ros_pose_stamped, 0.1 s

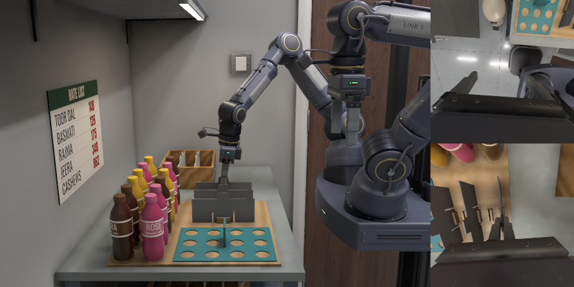R 477 -65 89, 14 1 -99, 2 -100 0, 7. L 218 382 335, 0 0 -100, 0 -100 0, 110. Base. Camera 438 1218 510, 5 -97 -23, -100 -5 -2
right_pose: {position: {x: 0.4775, y: -0.0650, z: 0.0893}, orientation: {x: -0.998, y: -0.009, z: -0.068, w: 0.002}}
right_gripper: {position: 0.0069}
left_pose: {position: {x: 0.2181, y: 0.3822, z: 0.3353}, orientation: {x: 1.000, y: 0.000, z: -0.001, w: 0.000}}
left_gripper: {position: 0.1100}
base: {forward: 0.0000, left: 0.0000, turn_left: 0.000}

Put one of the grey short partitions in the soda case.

right_pose: {position: {x: 0.4774, y: -0.0650, z: 0.0894}, orientation: {x: -0.998, y: -0.009, z: -0.068, w: 0.002}}
right_gripper: {position: 0.0003}
left_pose: {position: {x: 0.2181, y: 0.3822, z: 0.3353}, orientation: {x: 1.000, y: 0.000, z: 0.000, w: 0.000}}
base: {forward: 0.0000, left: -0.0002, turn_left: 0.000}
